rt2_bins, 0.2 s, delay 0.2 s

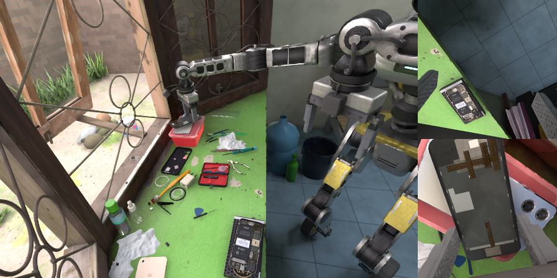R 461 -612 102, 0 0 -100, -2 -100 0, 66. L 403 -23 284, 0 0 -100, 0 100 0, 110. Camera 807 162 586, -39 -71 -59, -84 54 -10

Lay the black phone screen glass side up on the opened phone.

0 128 128 128 128 128 128 116 128 128 128 128 128 128 0
